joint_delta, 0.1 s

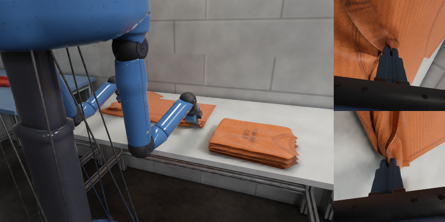R joints 18 -5 117 11 -76 73, 517 -310 36, 61 1 -79, 79 0 61, 4. L joints -9 11 101 -6 -75 -81, 625 152 50, 61 1 -79, 79 0 61, 2. Torso joints 627. Base. Camera -589 -615 599, 85 36 -40, 38 -93 -3

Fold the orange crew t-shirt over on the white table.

R496523503487450509498 L505532485509453492498 B500500500
